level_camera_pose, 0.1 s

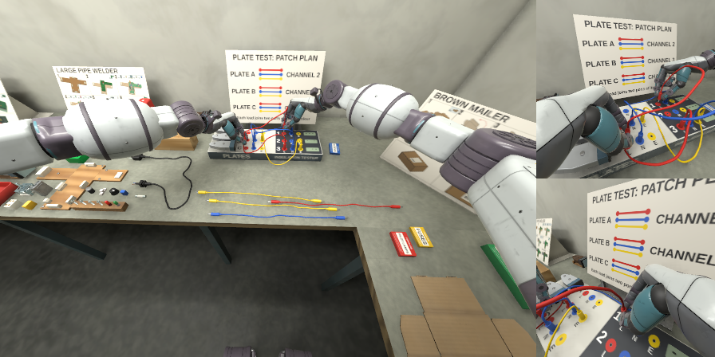R 80 480 710, -55 82 -18, -31 0 95, 0, tips 21 44 152, 24 70 154, 9 55 79. L -104 478 605, 55 83 1, -9 7 -99, 0, tips 23 -43 153, 24 -70 155, 9 -56 78. Base. Camera 1353, 0 78 63, 100 0 0
R520620427445582482469500595000t500500500i500500500m500500500 L474620401555583501491507401000t500500500i500500500m500500500 B500500500

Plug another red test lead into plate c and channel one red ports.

R520621427t502514495i503487495 L474621401t503484495i503515495
